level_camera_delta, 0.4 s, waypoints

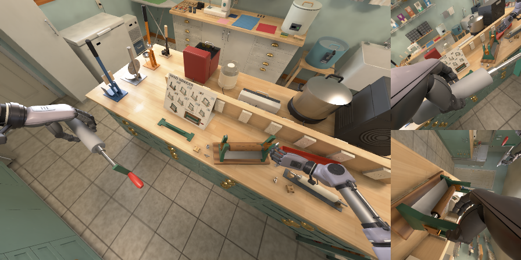R 459 693 251, -1 57 82, -100 0 -1, 46, tips 15 17 124, 23 77 125, 5 77 125, -14 78 122, -35 78 109. L -381 394 214, 11 99 -9, -64 0 -76, 38, tips 15 -19 124, 23 -72 126, 5 -73 126, -13 -73 121, -33 -71 109. Base. Head 0 60. Camera 902, 0 87 50, 100 0 0

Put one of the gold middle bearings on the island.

R500515515500501500499t500500500i500500500r500500500l500499500 L500497500500500500485t501474493i499515497m500507498r500503499l500501500 B500500500
